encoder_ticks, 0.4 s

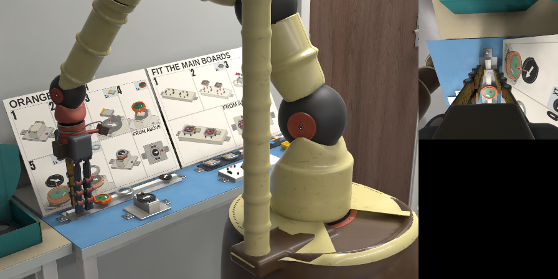R joints -26 25 31 88 0 36 -68, 560 253 34, 0 0 -100, 100 6 0, 30. Torso joints 250. Camera -753 829 721, 75 -56 -36, -60 -80 -2
1758,2332,2400,3049,2047,2454,1273,30,250

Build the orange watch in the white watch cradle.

1757,2329,2402,3051,2045,2447,1275,21,250
